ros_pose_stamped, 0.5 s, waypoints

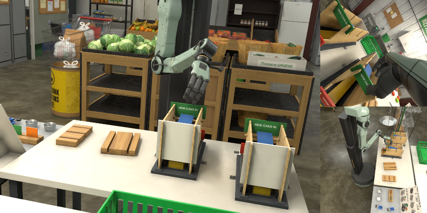R 365 255 230, 32 -25 -91, 86 48 17, 45, tips 19 27 149, 27 97 150, 5 87 150, -16 94 145. Base. Camera 1723 783 624, -86 -43 -29, -46 88 7
pose: {position: {x: 0.3649, y: 0.2546, z: 0.2295}, orientation: {x: 0.508, y: 0.836, z: -0.023, w: 0.206}}
gripper: {position: 0.0451}
thumb: {thumb_x: 0.0194, thumb_y: 0.0275, thumb_z: 0.1486}
index: {index_x: 0.0271, index_y: 0.0968, index_z: 0.1497}
middle: {middle_x: 0.0051, middle_y: 0.0865, middle_z: 0.1497}
ring: {ring_x: -0.0158, ring_y: 0.0944, ring_z: 0.1454}
base: {forward: 0.0000, left: 0.0000, turn_left: 0.000}

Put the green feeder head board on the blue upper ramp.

pose: {position: {x: 0.3655, y: 0.2548, z: 0.2773}, orientation: {x: 0.512, y: 0.836, z: -0.008, w: 0.197}}
gripper: {position: 0.0747}
thumb: {thumb_x: 0.0195, thumb_y: 0.0126, thumb_z: 0.1485}
index: {index_x: 0.0272, index_y: 0.1105, index_z: 0.1498}
middle: {middle_x: 0.0050, middle_y: 0.1005, middle_z: 0.1500}
ring: {ring_x: -0.0158, ring_y: 0.1081, ring_z: 0.1454}
